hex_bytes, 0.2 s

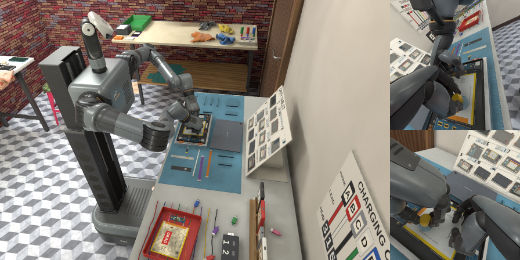R -22 909 1058, -16 93 34, 98 18 -3, 1, tips 17 34 108, 25 59 109, 6 44 75, -13 40 66. L -36 891 1121, -1 100 -5, -42 4 90, 13, tips 17 -29 123, 25 -59 125, 6 -58 124, -14 -43 56. Base. Camera 950, -1 65 76, 100 1 0

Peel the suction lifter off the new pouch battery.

84C8218A082281F7E3FCC800800800800800800800800800800800800800800800800800800FFF800800800800800800800800800800800800800800800
